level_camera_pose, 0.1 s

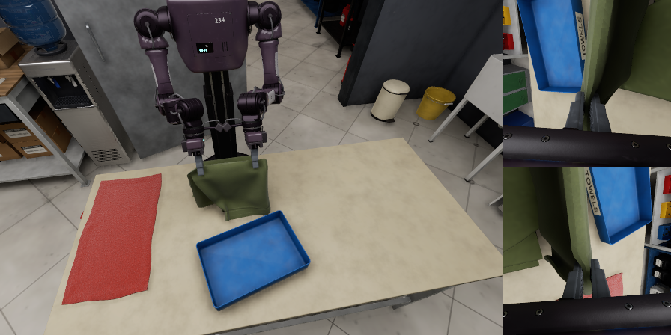R -177 635 517, 8 87 -49, 14 -49 -86, 10. L 12 635 547, 8 87 -49, -14 49 86, 8. Base. Camera 867, 0 77 64, 100 0 0
R456659379508587451514451414010 L503659387508587451486549586008 B500500500

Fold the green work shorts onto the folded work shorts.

R455662381509586450514450415005 L502662389509586450486551585005
